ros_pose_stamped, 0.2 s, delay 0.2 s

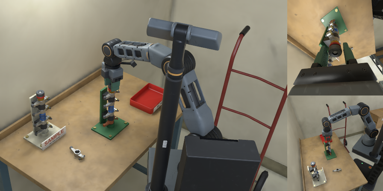R 378 380 252, -1 -1 -100, -80 -60 1, 44. Base. Camera -984 293 1202, 81 -4 -59, 2 -100 8
pose: {position: {x: 0.3784, y: 0.3800, z: 0.2521}, orientation: {x: 0.894, y: -0.447, z: -0.001, w: 0.003}}
gripper: {position: 0.0442}
base: {forward: 0.0000, left: 0.0000, turn_left: 0.000}

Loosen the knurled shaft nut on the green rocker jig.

pose: {position: {x: 0.3785, y: 0.3802, z: 0.2520}, orientation: {x: 0.607, y: -0.795, z: 0.001, w: 0.002}}
base: {forward: 0.0001, left: 0.0000, turn_left: 0.000}
